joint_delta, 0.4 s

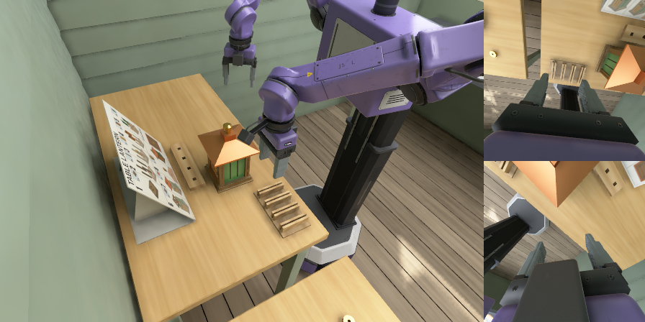R joints 153 15 29 114 131 60 143, 441 -127 307, 1 1 -100, 89 -45 0, 80. L joints 149 39 24 109 -31 -75 -117, 479 267 302, 0 0 -100, 14 -99 0, 60. Torso joints 824. Base. Camera 708 697 806, -23 -66 -72, -95 31 2

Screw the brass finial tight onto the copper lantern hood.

R563578436595453487379500 L499500500500499501500500 B500500500
